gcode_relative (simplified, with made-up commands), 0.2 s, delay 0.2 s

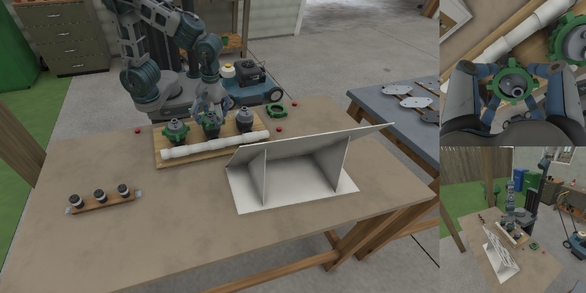R 359 146 108, 0 0 -100, -98 -17 0, 81, tips 0 -50 157, 51 0 157, 0 51 157, -50 0 157. Base. Camera 1021 -12 647, -67 19 -72, 28 96 -1

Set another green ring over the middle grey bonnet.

G91 G1 X-0.3 Y-0.3 Z-3.3 A0.0 B0.0 C1.4 S66.5
